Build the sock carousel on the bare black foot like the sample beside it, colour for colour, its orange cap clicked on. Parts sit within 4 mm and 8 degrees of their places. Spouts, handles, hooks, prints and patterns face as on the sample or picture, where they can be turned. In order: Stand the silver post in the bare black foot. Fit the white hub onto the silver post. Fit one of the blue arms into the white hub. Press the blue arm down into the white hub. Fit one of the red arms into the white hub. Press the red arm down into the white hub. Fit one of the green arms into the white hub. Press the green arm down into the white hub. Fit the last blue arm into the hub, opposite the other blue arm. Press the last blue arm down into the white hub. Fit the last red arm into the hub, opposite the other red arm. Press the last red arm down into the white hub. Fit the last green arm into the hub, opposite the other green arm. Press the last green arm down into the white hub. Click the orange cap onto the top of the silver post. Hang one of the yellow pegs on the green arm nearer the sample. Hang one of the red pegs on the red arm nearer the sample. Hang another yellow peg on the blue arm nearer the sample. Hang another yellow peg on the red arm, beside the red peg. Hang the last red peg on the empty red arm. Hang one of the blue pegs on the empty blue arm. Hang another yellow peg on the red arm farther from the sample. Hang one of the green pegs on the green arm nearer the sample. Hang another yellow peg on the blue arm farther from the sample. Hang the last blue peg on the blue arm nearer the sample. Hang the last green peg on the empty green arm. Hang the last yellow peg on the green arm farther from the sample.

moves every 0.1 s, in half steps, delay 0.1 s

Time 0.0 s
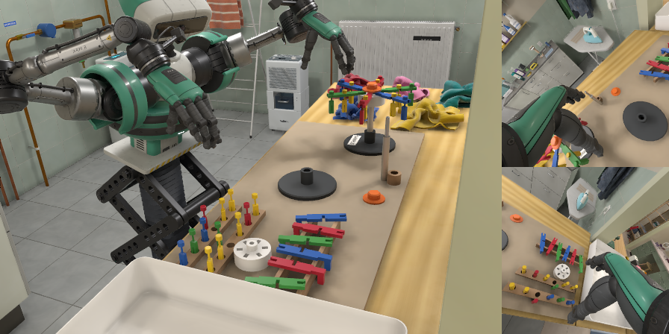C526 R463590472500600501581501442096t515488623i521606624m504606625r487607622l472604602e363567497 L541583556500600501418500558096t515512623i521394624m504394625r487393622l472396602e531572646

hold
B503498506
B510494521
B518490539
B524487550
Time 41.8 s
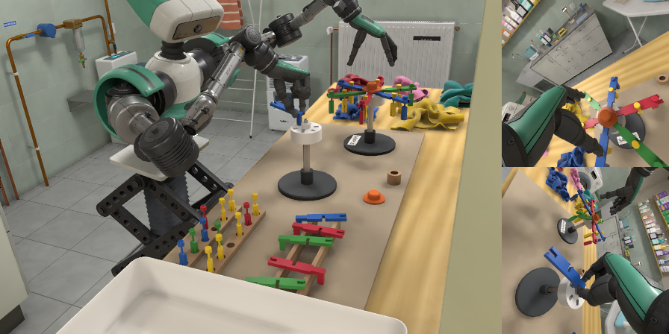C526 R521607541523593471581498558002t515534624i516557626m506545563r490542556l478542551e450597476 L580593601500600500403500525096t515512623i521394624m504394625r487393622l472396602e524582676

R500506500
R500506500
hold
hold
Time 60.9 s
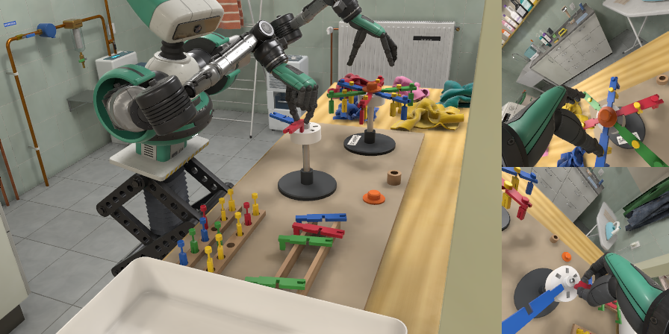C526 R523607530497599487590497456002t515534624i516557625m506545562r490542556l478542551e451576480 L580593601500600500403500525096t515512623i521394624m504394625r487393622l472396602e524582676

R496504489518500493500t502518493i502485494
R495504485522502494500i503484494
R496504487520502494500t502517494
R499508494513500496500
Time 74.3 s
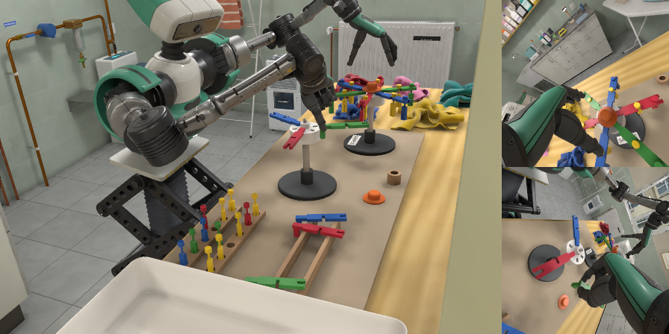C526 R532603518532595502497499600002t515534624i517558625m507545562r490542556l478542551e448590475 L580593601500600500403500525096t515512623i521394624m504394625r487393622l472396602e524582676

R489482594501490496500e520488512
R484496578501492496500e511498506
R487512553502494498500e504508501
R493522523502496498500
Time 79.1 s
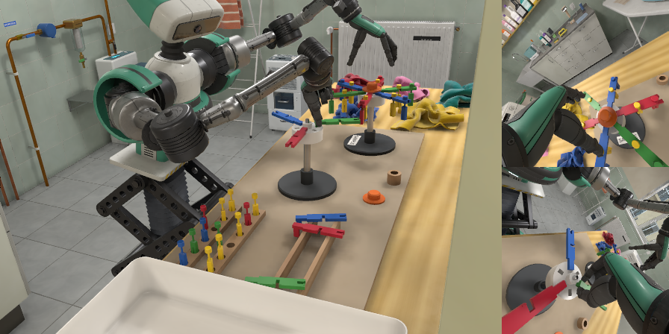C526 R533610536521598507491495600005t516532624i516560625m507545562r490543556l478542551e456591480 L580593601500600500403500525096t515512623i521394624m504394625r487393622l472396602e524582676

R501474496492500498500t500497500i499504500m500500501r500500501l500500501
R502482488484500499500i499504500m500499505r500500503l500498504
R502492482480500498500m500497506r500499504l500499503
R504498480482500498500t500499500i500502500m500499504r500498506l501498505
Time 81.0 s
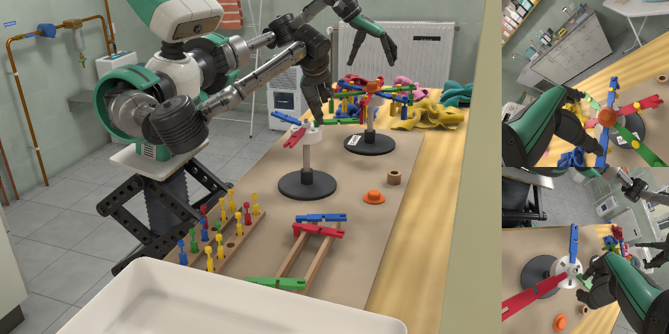C526 R532608531523597492492510599010t515529624i515564625m506543574r490540566l479539559e456587480 L580593601500600500403500525096t515512623i521394624m504394625r487393622l472396602e524582676

R502518500
R502518500
R502520498
R502518498i500502501e496502497
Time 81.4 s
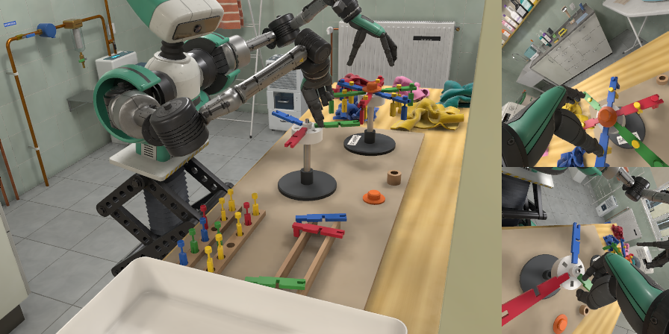C526 R533610532523597493492510599009t515529624i515563625m506543574r490540566l479539559e456589480 L580593601500600500403500525096t515512623i521394624m504394625r487393622l472396602e524582676

R502518498i500504501e496502497
Ri499505501e500504500
R503518496i499507502
hold
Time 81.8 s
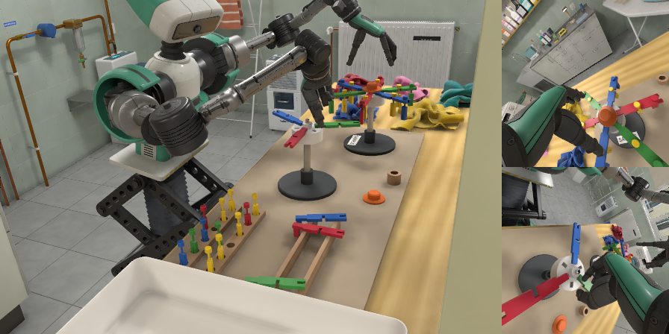C526 R533610532524597493492509599008t515529624i515562624m506543575r490540566l479539559e456588480 L580593601500600500403500525096t515512623i521394624m504394625r487393622l472396602e523582676

Ri499508502
Ri499508502
Ri499509502
Ri499509502
R503516496i499510502
R501502494
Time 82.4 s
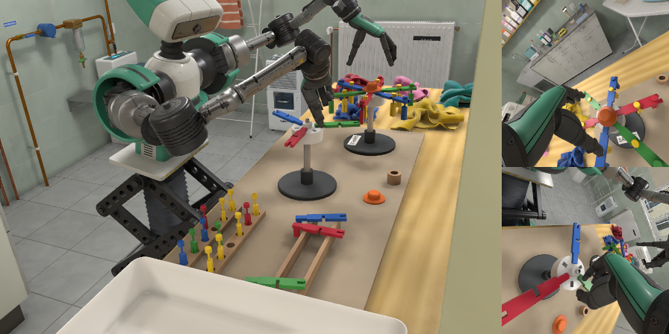C526 R533610532524597493492509599009t515529624i515563625m506544575r490540566l479539559e456588480 L580593601500600500403500525096t515512623i521394624m504394625r487393622l472396602e524582676

R502484492i499510502
R504474493500500502500
R504472493i500498500
R511484476502502502500i501494499
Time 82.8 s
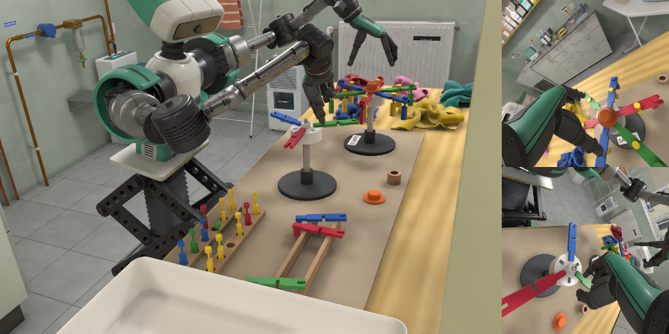C526 R534606530522597493491509599014t515529624i515572627m506544575r490540566l479539559e457586481 L581593601500600500403500525096t515512623i521394624m504394625r487393622l472396602e524582676

R517496455501504504500i501493499
R520516433503506507500i500496499e502500500
R517532418502506509500e498506498
R506542411502506509500e493514493
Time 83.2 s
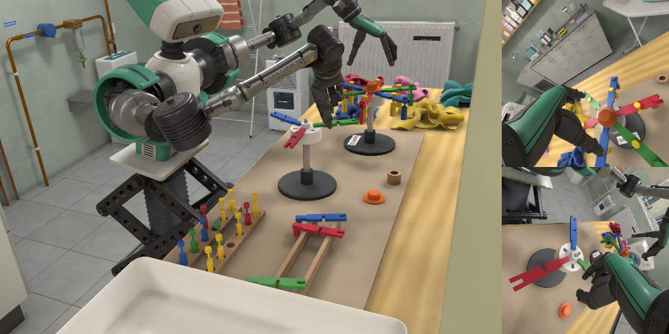C526 R537609517517598494495507600011t515529624i515566625m506543575r490540566l479539559e457587481 L580593601500600500403500525096t515512623i521394624m504394625r487393622l472396602e523582676

R495548413502508509500e486518487
R480552416504508511500e479522482
R471554423504508509500e470524478
R459558430502508509500
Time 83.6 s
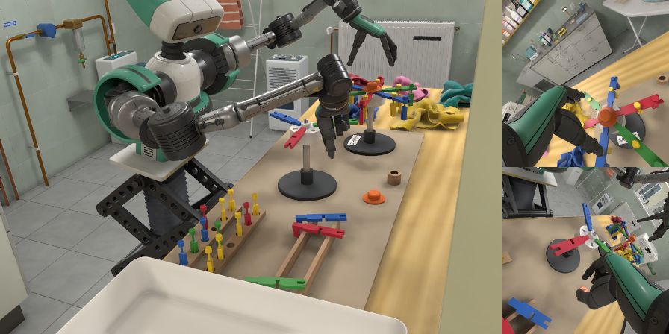C526 R534620499510599496500504600011t515529624i515566625m506543575r490540566l479539559e453592478 L580594601500600500403500525096t515512623i521394624m504394625r487393622l472396602e524582676

R450558437502506509500
R442560445504506509500
R440558453504508509500
R446554467504506509500
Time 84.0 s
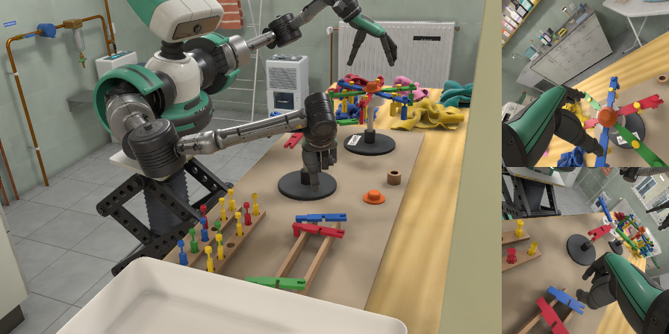C526 R521633486503600499505501600011t515529624i515566625m506543575r490540566l479539559e442598472 L580593601500600500403500525096t515512623i521394624m504394625r487393622l472396602e524582676

R456548477503504507500
R474538489501504504500
R490528498e491504496
R500516500e502498498
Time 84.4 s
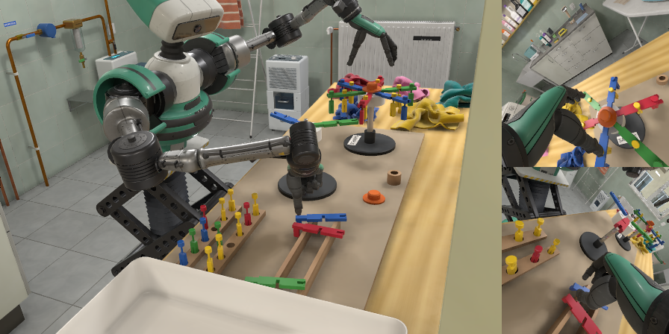C526 R515642483500600500508500600011t515529624i515566625m506543575r490540566l479539559e435601470 L580593601500600500403500525096t515512623i521394624m504394625r487393622l472396602e524582676

hold
hold
hold
hold
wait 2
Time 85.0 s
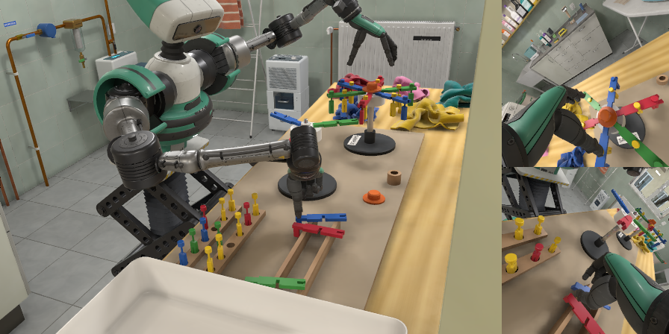C526 R515642483500600500508500600011t515529624i515566625m506543575r490540566l479539559e436601470 L580593601500600500403500525096t515512623i521394624m504394625r487393622l472396602e524582676

R498510502500500502500
R498520502
R500522500502500502500
R500518500
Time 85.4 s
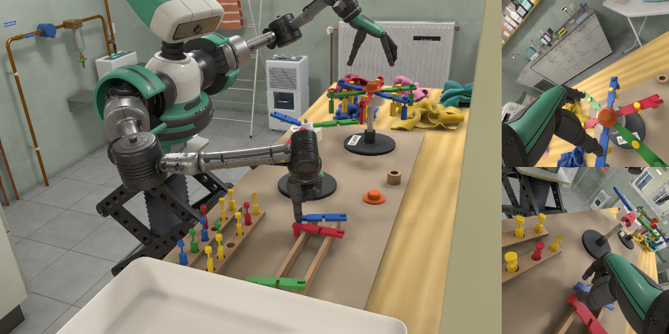C526 R515645484499600500508500600011t515529624i515566625m506543575r490540566l479539559e436601470 L580593601500600500403500525096t515512623i521394624m504394625r487393622l472396602e524582676

R500510500500500500500
hold
hold
hold
R498500500
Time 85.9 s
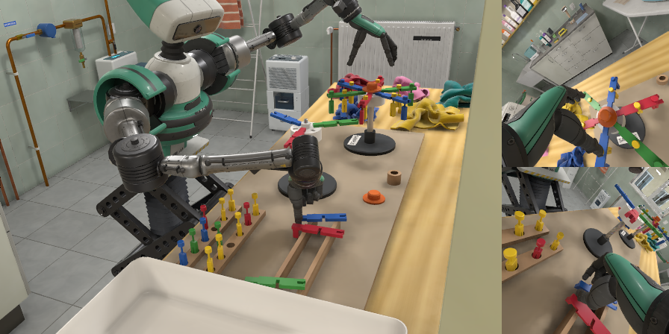C526 R515647483498600501508500600011t515529624i515566625m506543575r490540566l479539559e436602470 L580593601500600500403500525096t515512623i521394624m504394625r487393622l472396602e524582676

Rt499503500i500495500
hold
Rt500503500i501495500
Rt501503500i501495500
Rt500503500i500495500
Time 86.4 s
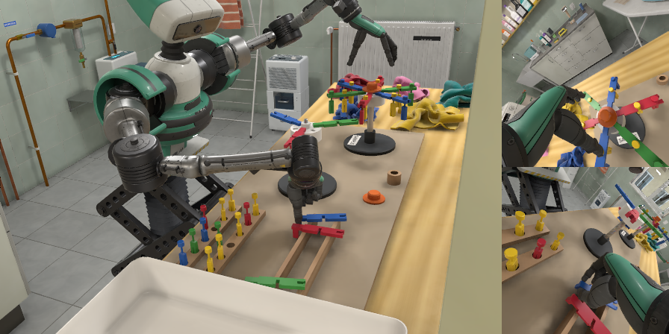C526 R515647483498600501508500600004t515532624i516560626m506543575r490540566l479539559e436602470 L580593601500600500403500525096t515512623i521394624m504394625r487393622l472396602e524582676

Rt500503500i500495500
Rt500502500i500497499
Rt501506498i501493497m500500498r500500498l500500499
Rt501511497i502490496m500500497r500500497l500500497
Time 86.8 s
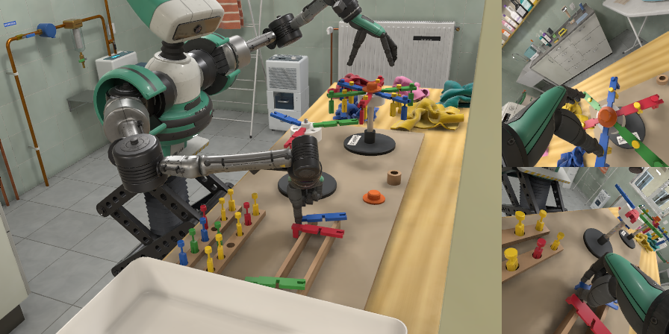C526 R515647483498600501508500600003t515532624i516557625m506544574r490540565l479539559e436602470 L580593601500600500403500525096t515512623i521394624m504394625r487393622l472396602e524582676

Rm500500497l501500497
Rt501512497i502489497m500500497r500500497
Rm500500497r500500497l501501498
Rm500500497l500500498
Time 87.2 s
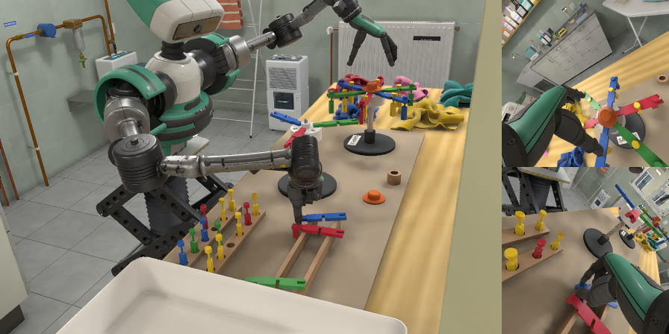C526 R515647483498600501508500600002t515534624i516557626m506544570r490540562l479540556e436602470 L580593601500600500403500525096t515512623i521394624m504394625r487393622l472396602e524582676

Ri501489496m500500497r500500497l500500498
Rm500500497l500500498
R500492500
R500476502m500500497r500501498l500501498
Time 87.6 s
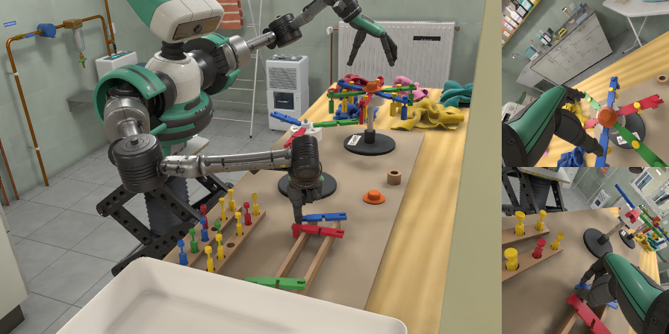C526 R515647483498600501508500600002t515533624i516557626m506544567r490540559l479540553e436602470 L580593601500600500403500525096t515512623i521394624m504394625r487393622l472396602e524582676

R502462502500502500500
R504456503500504500500m500500497r500501498
R515452507500510500500
R531448517500518498500t502511496m500501498r500501499l500501499
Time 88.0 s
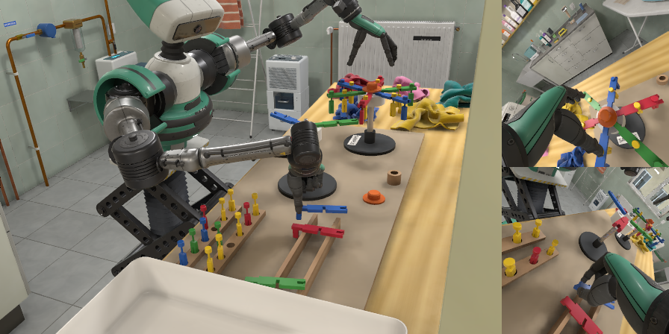C526 R516638484498600501512500599002t515533624i516557626m506544564r490541557l478541552e437600470 L580593601500600500403500525096t515512623i521394624m504394625r487393622l472396602e524582676

R545444531498526498500e517476506
R552440543498532498500e523470507
R553438551499536496500r499501499
R549438559499536496500
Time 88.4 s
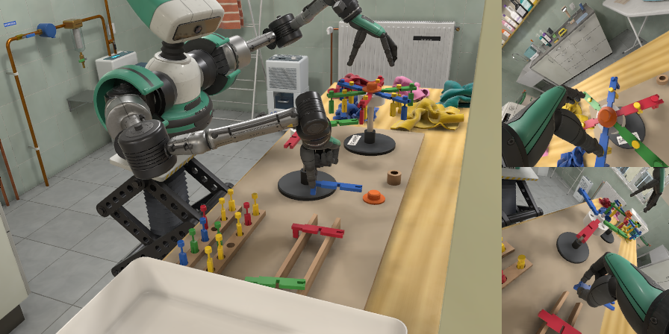C526 R527625493500600500534500594002t515533624i516557626m506545563r490542556l478542551e441594472 L580594601500600500403500525096t515512623i521394624m504394625r487393622l472396602e524582676

R539436567499536496500
R528438573499534496500
R517440577499534496500
R506442581498536498500e499466504
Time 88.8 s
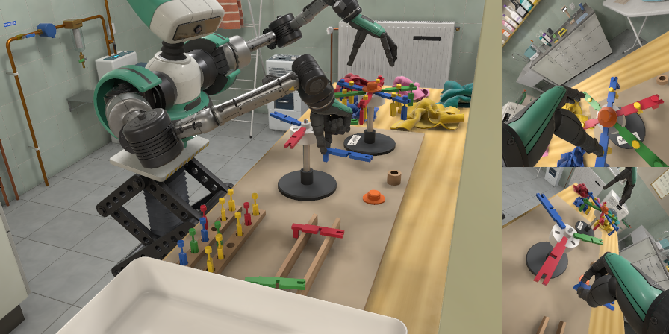C526 R534612508502600498557500582002t515533624i516557626m506545563r490543556l478542551e444589473 L580593601500600500403500525096t515512623i521394624m504394625r487393622l472396602e524582676

R494448582498536498500e495462503
R481456582498534498500
R475468574498532498500
R474482560498526498500
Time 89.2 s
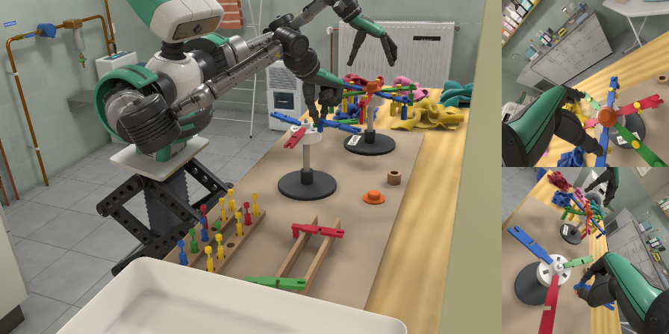C526 R531602525503600495576501565002t515533624i516557626m506545563r490543556l478542551e443582474 L580594601500600500403500525096t515512623i521394624m504394625r487393622l472396602e524582676

R478500538500516498500
R488514518502508498500
R497518505502504500500
R500510500
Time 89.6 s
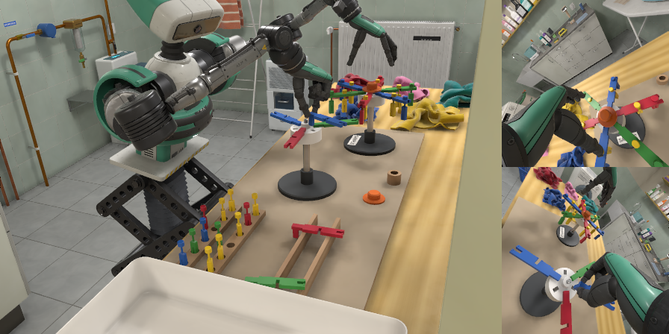C526 R528604531504600495581500558002t515533624i516557626m506545563r490543556l478542551e441582473 L580593601500600500403500525096t515512623i521394624m504394625r487393622l472396602e524582676

hold
hold
hold
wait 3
R502502500496502497500
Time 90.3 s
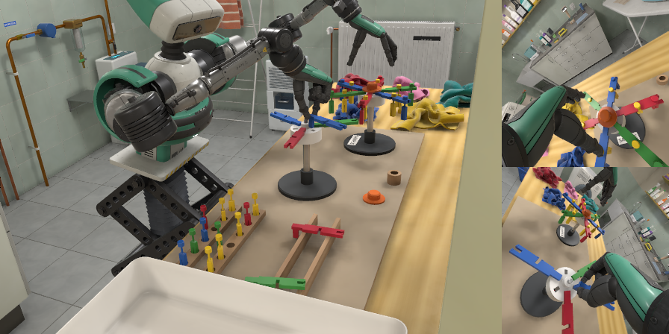C526 R528605531503600495581500558002t515533624i516557626m506545563r490543556l478542551e441582473 L580593601500600500403500525096t515512623i521394624m504394625r487393622l472396602e524582676

R502506500493504493500
R502506502
R500506500
R500508500
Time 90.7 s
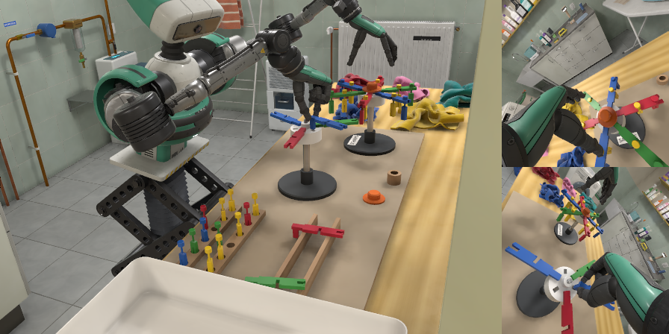C526 R529606531507599493582499557002t515533624i516557626m506545563r490543556l478542551e441582473 L580593601500600500403500525096t515512623i521394624m504394625r487393622l472396602e524582676

R500508500
R500506500
R500506500
hold
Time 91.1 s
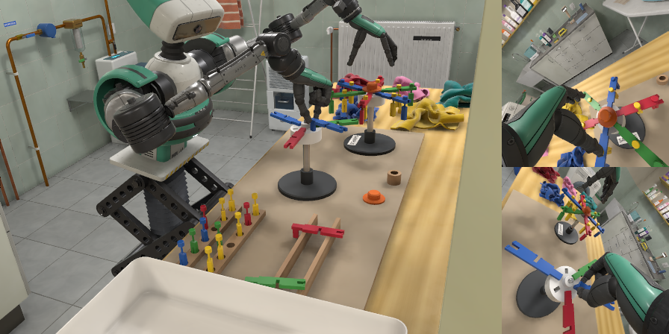C526 R529607531507599493582499557002t515533624i516557626m506545563r490543556l478542551e441583473 L580593601500600500403500525096t515512623i521394624m504394625r487393622l472396602e524582676

hold
hold
Rt500511497i502489496r500501500
hold
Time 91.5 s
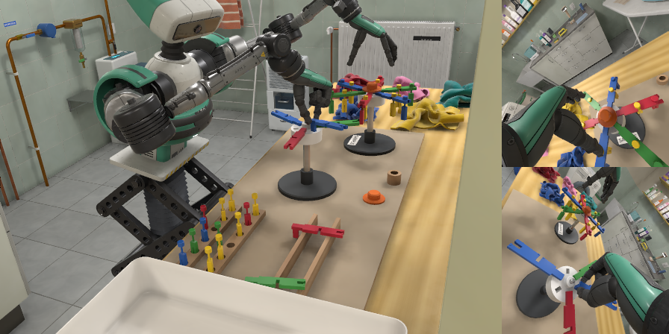C526 R529608531507599493582499557002t515533624i516557626m506545563r490543556l478542551e441583473 L580593601500600500403500525096t515512623i521394624m504394625r487393622l472396602e524582676

hold
R501502496507502506500t502516495i503485494
R504504493512502511500t502517495
R506504491514502513500t502517494
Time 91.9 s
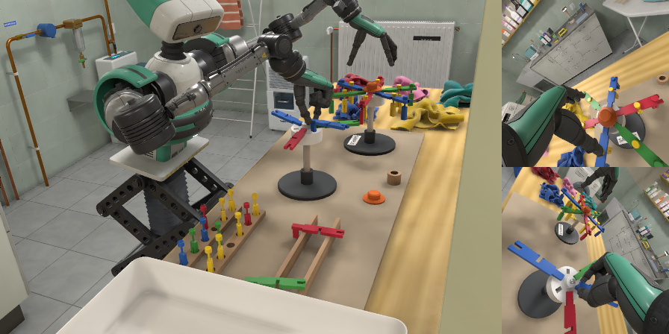C526 R529608530503600497583499556002t515534624i517557626m506545562r490543556l478542551e441583473 L580593601500600500403500525096t515512623i521394624m504394625r487393622l472396602e524582676

R506504491514502511500i502484493e502502500
R503506495509502508500
R501508496
R500510500
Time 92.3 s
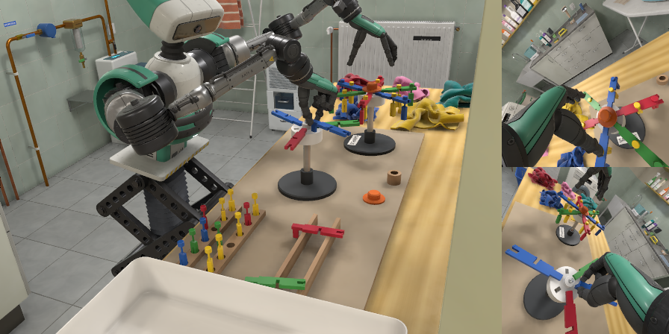C526 R530608529497600504583500555001t515534624i518557625m506545562r490543556l478542551e442584473 L580593601500600500403500525096t515512623i521394624m504394625r487393622l472396602e524582676

R500512500
R498514500
R498514500
Rt503516495
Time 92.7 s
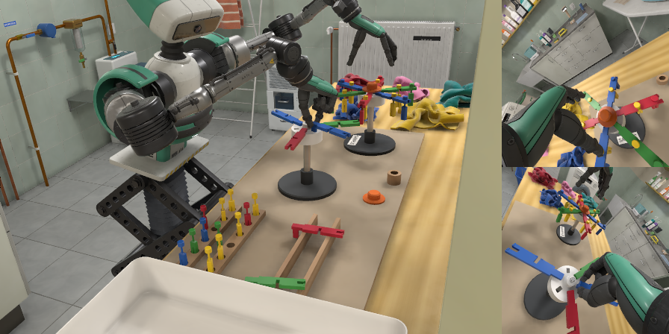C526 R530610529497600504583500555001t515534624i518557625m506545562r490543556l478542551e442584473 L580593601500600500403500525096t515512623i521394624m504394625r487393622l472396602e524582676

hold
hold
hold
hold
R500500498t501508497i500492497
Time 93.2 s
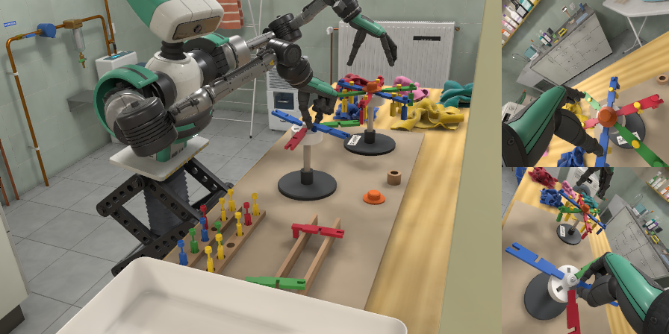C526 R530610529497600504583501555002t515534624i518557625m506545562r490543556l478542551e442584473 L580593601500600500403500525096t515512623i521394624m504394625r487393622l472396602e524582676

R500498500t500500499i500499500
R500496500t500499500i500501500
R498494500t500499500i500502500
R498484500t500499500i500502500
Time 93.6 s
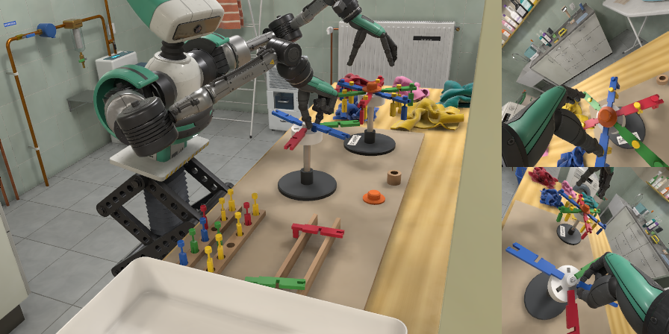C526 R530610529497600503583501555005t515532624i517559626m506545562r490543556l478542551e442584473 L580593601500600500403500525096t515512623i521394624m504394625r487393622l472396602e524582676

R498472500t500498500i500502500
R495474495497500505500t500497500i500505500m500499502r500499502l500499501
R489482492492500509500i499505500m500499507r500498503l501498503
R486492489492500511500i498504500m500498507r500497504l501498505
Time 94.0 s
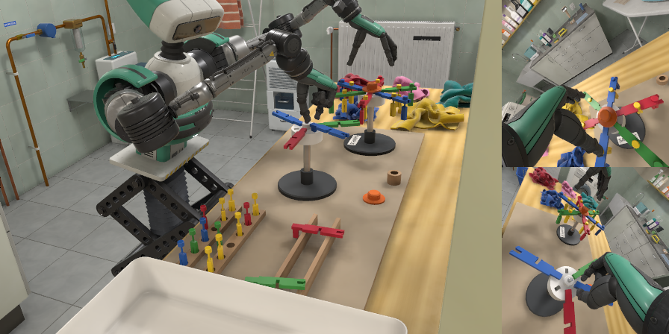C526 R528605528494600501583505555009t515529624i517563625m506544565r490542558l478541552e443582474 L580593601500600500403500525096t515512623i521394624m504394625r487393622l472396602e524582676

R484500487494500511500m500499507r500499506l500499503
R488500489494500507500m500500505r500500504l500500502
Rt500499501r500500502l500500502
Rr500500502
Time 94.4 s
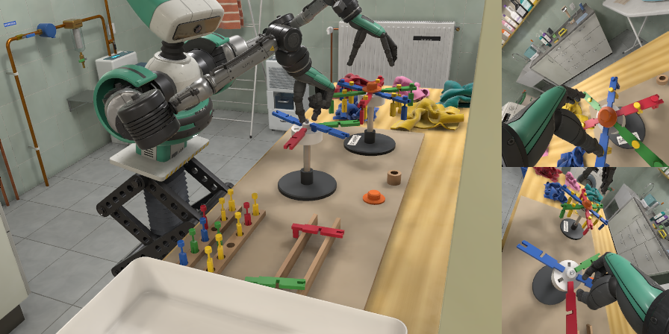C526 R526605526489599497583511555011t515528624i516565626m506543573r490541563l478539556e443581474 L580593601500600500403500525096t515512623i521394624m504394625r487393622l472396602e524582676

Rm500500501r500500502l501500502
Rm500500501r500500502
Rr500500502l501500502
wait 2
R500506502502500500500
R499512504
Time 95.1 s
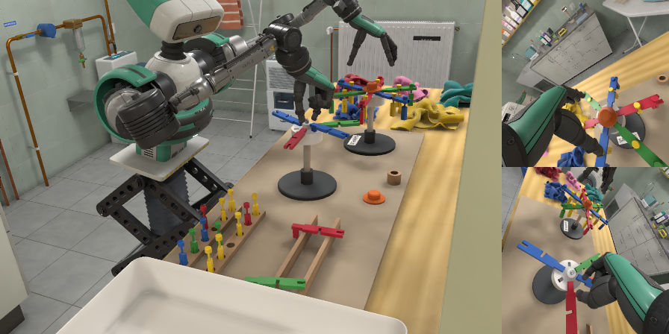C526 R526605526489599497583511555011t515528625i516565626m506543574r490541566l479539559e443581474 L580593601500600500403500525096t515512623i521394624m504394625r487393622l472396602e524582676

R500512502
R500510500
R500510500
R498512502i499500500
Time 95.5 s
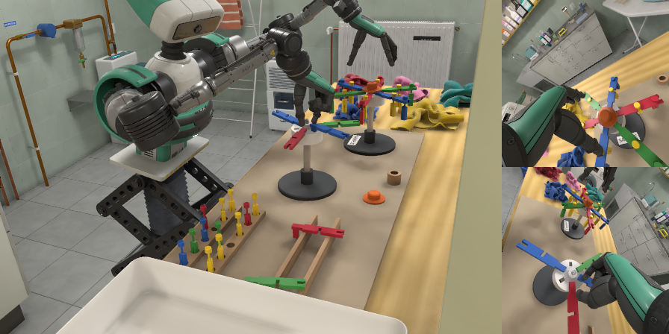C526 R526607527489599498583511555011t515528625i516565625m506543574r490541566l479539559e443582474 L580593601500600500403500525096t515512623i521394624m504394625r487393622l472396602e524582676

R498518502i499501500
R500522500
R503524496
R501522496i499503501
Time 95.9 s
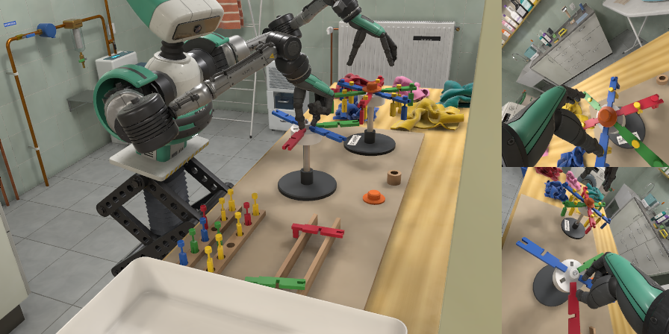C526 R526610527489599498583510555010t515528625i515564625m507543574r490541566l479539559e442583473 L580593601500600500403500525096t515512623i521394624m504394625r487393622l472396602e524582676

hold
R498516498
Ri499506502
hold
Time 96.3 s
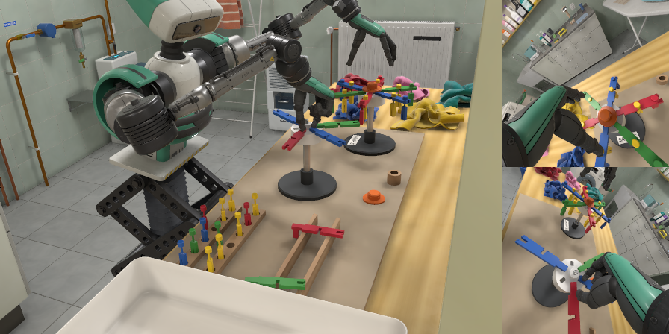C526 R526610527490599499583509555010t515528625i515562625m507543574r490541566l479539559e442584473 L580593601500600500403500525096t515512623i521394624m504394625r487393622l472396602e524582676

Ri499507502
Ri499508502
hold
Ri499509502
R498514498
R495500495i499509502e494492499
R493484494i499509501e498488502
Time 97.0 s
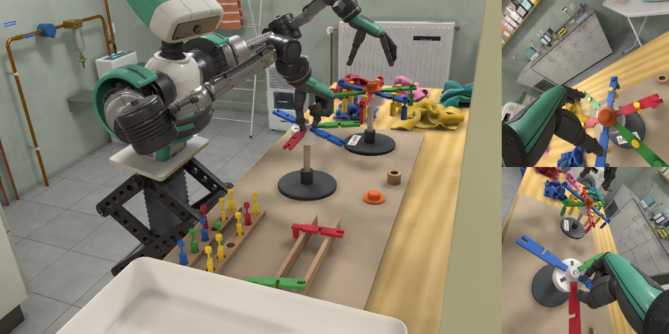C526 R526610526489599499583510555012t515528625i515566626m506543574r490541566l479539559e442583473 L580593601500600500403500525096t515512623i521394624m504394625r487393622l472396602e524582676

R495472493500506502500e496486501
R497466493498512500500i500498499
R493472484496524497500i500495499
R493476476496532497500i500494499
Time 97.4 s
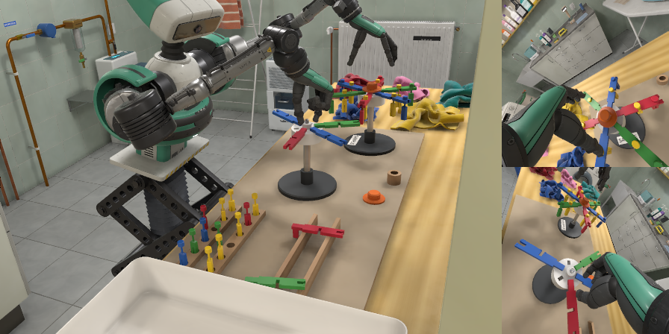C526 R525604524489599498588510546013t515528625i515569626m506543574r490541566l479539559e440580473 L580593601500600500403500525096t515512623i521394624m504394625r487393622l472396602e524582676

R492482468496536497500
R491490464496536497500
R491494464496536497500i500499500
R491496465494536499500
